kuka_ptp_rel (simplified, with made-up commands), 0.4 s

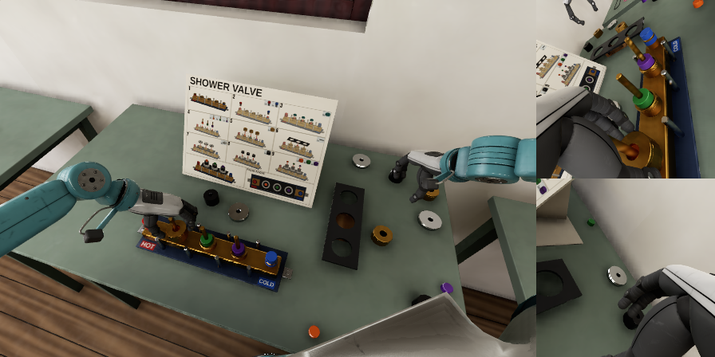R joints 19 96 -52 116 34 -33 73, 374 -476 125, 0 0 -100, 97 -23 0, 59, tips 15 10 124, 24 84 125, 6 84 125. L joints 63 31 -79 77 97 -55 -58, 470 89 75, 0 0 -100, 2 100 0, 49, tips 24 -14 124, 24 -80 126, 5 -77 125. Torso joints 410. Base. Head -19 50. Camera 110 -25 622, 61 -20 -77, -32 -95 0

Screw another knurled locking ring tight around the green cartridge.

R: PTP_REL {A1 -0.51, A2 -4.73, A3 0.19, A4 -17.28, A5 6.03, A6 2.84, A7 -1.26}
L: PTP_REL {A1 7.09, A2 5.00, A3 0.15, A4 9.91, A5 0.46, A6 -2.99, A7 10.39}
L: GRIP(56.7)
L: SET_thumb({thumb_x -4.7, thumb_y 0.0, thumb_z 0.0})
L: SET_index({index_x 0.0, index_y 0.9, index_z 0.0})
L: SET_middle({middle_x 0.4, middle_y -1.5, middle_z 0.1})
